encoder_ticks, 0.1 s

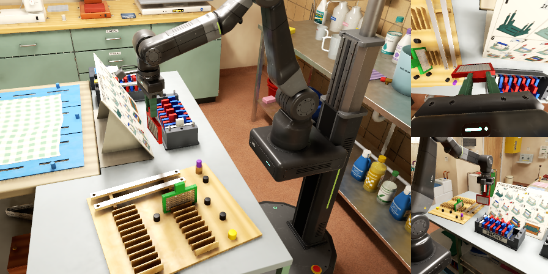R joints -1 32 76 0 71 -9, 577 -54 1051, 0 1 -100, 17 -98 -1, 29. Torso joints 467. Base. Camera 730 931 1630, -27 -78 -57, -95 31 3
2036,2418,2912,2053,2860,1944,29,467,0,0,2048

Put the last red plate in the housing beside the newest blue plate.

2113,2405,2933,2047,2853,1663,0,467,0,0,2048
